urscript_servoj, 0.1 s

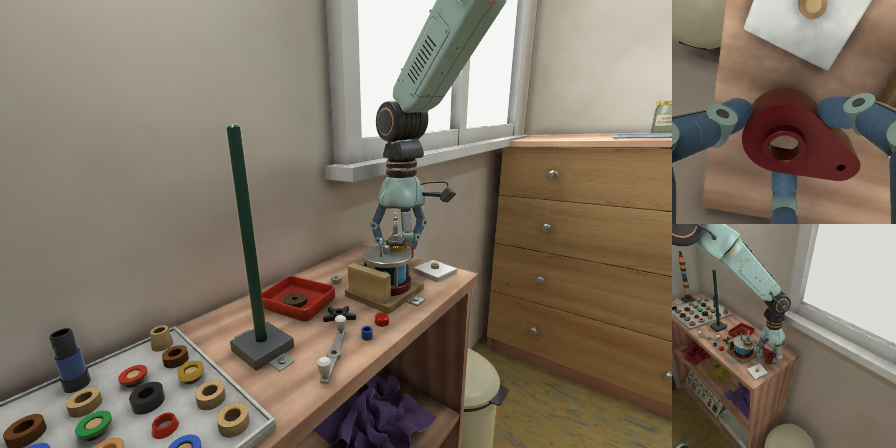R joints 36 39 88 9 45 -95, 428 -331 41, 0 0 -100, 60 80 0, 48, tips 0 -30 146, 28 16 146, -28 17 146. Torso joints 194. Base. Camera 302 323 289, 37 -89 -28, -93 -37 -5
servoj([0.6260, 0.6815, 1.5342, 0.1509, 0.7805, -1.6526])
rq_move(170)
set_thumb([0.000, -0.030, 0.146])
set_index([0.028, 0.016, 0.146])
set_middle([-0.028, 0.017, 0.146])
set_torso([0.194])
set_base([0.000, 0.000, 0.0000])

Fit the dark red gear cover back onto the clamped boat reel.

servoj([0.6223, 0.6030, 1.5468, 0.1385, 0.8487, -1.6565])
rq_move(196)
set_thumb([0.000, -0.020, 0.143])
set_index([0.015, 0.009, 0.141])
set_middle([-0.015, 0.009, 0.142])
set_base([0.000, 0.000, 0.0001])
